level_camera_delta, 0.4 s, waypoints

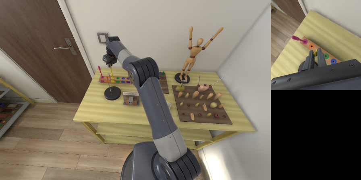R -196 477 655, -31 90 30, 69 0 72, 12. Base. Head 4 50. Camera 662, 0 77 64, 100 0 0

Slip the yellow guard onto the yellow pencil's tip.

R500513499500500500496 B500500500 E500499
